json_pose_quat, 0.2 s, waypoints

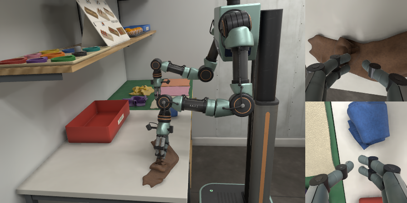R 485 -241 104, 0 0 -100, 1 100 0, 8, tips 0 -13 145, 12 12 147, -12 11 146. L 389 370 46, 7 30 -95, -22 -93 -31, 21, tips 0 20 145, 12 -18 147, -12 -18 147. Base. Camera 236 1326 630, 17 -93 -32, -98 -16 -7
{"right": {"position": [0.485, -0.241, 0.104], "rotation": [0.000, 0.006, 1.000, 0.000], "gripper": 0.008, "thumb": [0.000, -0.013, 0.145], "index": [0.012, 0.012, 0.147], "middle": [-0.012, 0.011, 0.146]}, "left": {"position": [0.389, 0.370, 0.046], "rotation": [0.154, -0.981, 0.114, -0.019], "gripper": 0.021, "thumb": [0.000, 0.020, 0.145], "index": [0.012, -0.018, 0.147], "middle": [-0.012, -0.018, 0.147]}, "base": [0.000, 0.000, 0.000]}

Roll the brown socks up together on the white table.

{"right": {"thumb": [0.000, -0.013, 0.146], "index": [0.012, 0.012, 0.146]}, "left": {"position": [0.392, 0.381, 0.066], "rotation": [0.025, -0.993, 0.116, -0.002]}}
